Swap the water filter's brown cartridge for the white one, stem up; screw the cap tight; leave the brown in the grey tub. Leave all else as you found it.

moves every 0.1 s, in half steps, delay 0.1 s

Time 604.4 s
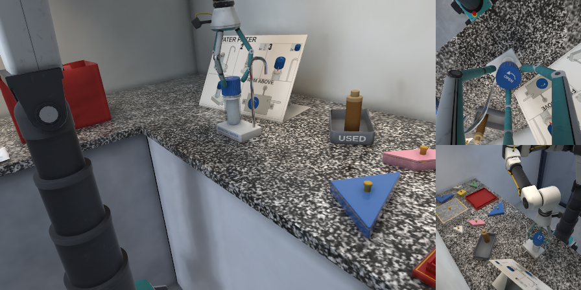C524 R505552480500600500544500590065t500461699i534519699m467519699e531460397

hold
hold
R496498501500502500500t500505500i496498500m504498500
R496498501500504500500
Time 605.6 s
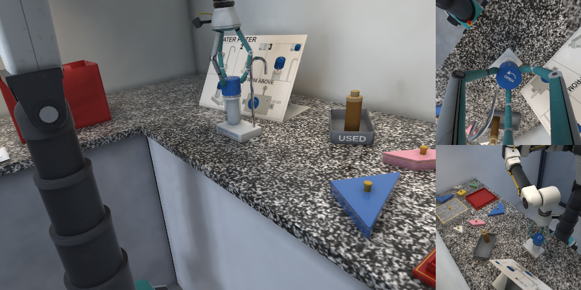C524 R505552480500600500567500575052t500469699i529516699m471517699e531460397

R496498501500628500500
R499496502500634500500
R499496502500638500500t500529491
R498498501500638500500
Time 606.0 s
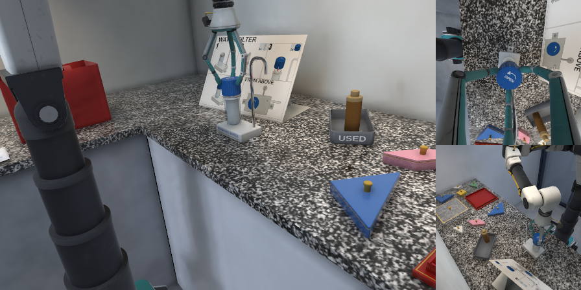C524 R505552480500600500599500513051t500470698i529516699m472517699e531458398

R498498501500638500500
R498498501500638500500e499494502
R500498500500638500500
R499498498500638500500
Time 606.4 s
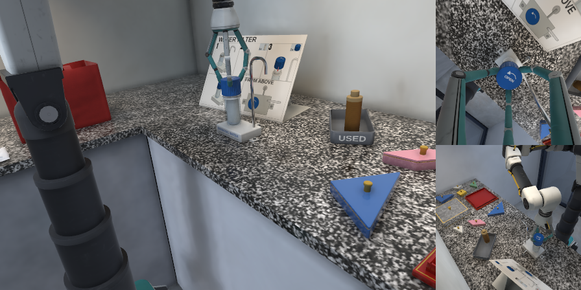C524 R505552481500600500585500447051t500470698i529516699m472517699e531458398

R499498498500638500500
R498498499500638500500e499488498
R498498499500638500500
R497498497500638500500
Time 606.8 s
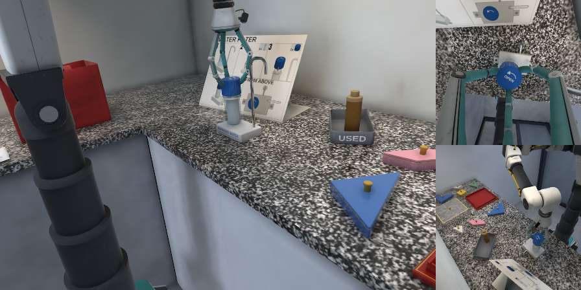C524 R506553481500600500513500401051t500470698i529516699m472517699e531457399

R497498497502638499500
R497498497502638499500
R495498497502638499500
R495498497500638500500
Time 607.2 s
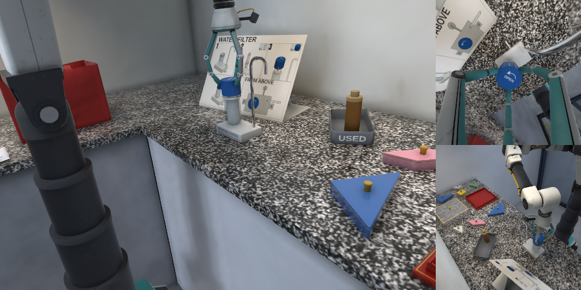C524 R506553481501600500439500420051t500470698i529516699m471517699e530455399

R495498497501638502500e498486501
R495498497500638500500m538480486
R493496498502638499500
R493498498500634500500
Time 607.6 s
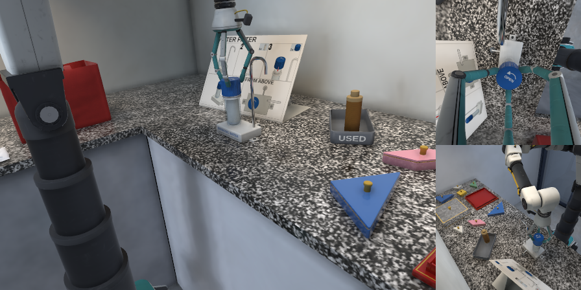C524 R506553481500600500401500487051t500470698i529516699m471517699e530453399

R493498498500618500500
R494496500500594500500
R494496500500560500500
R494496500500532500500
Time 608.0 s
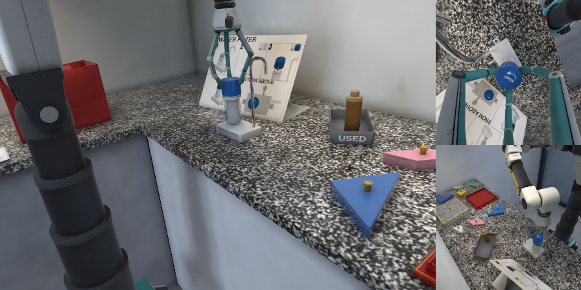C524 R506553480500600500412500548051t500470698i529516699m471517699e530451400

hold
hold
hold
hold
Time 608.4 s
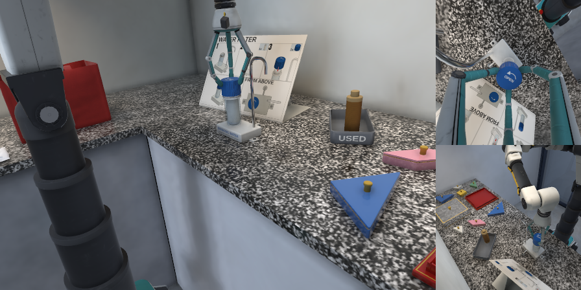C524 R506553480500600500417500556051t500470698i529516699m471517699e530451400

R494496502499498498500t500515497i478488494m520490495
R494496502499496498500t500499500i500500501m500500501
R494496502499492498500i501500500m499500500
R494498502500488500500t500499500i501501500m499501500
R496498501500470500500t500499499i501501499m499501499
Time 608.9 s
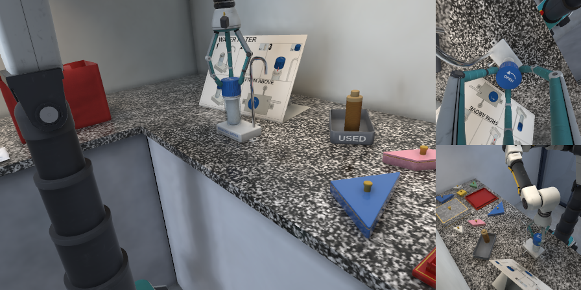C524 R506553480500600500416500554056t500467699i530517700m469517700e529451400

R496498501500448500500t500499500i502501500m499502500
R496498501500414500500t500495500i504502500m497503500
R496498501500388500500t500494501m498502500
R498498501500370500500m498501500
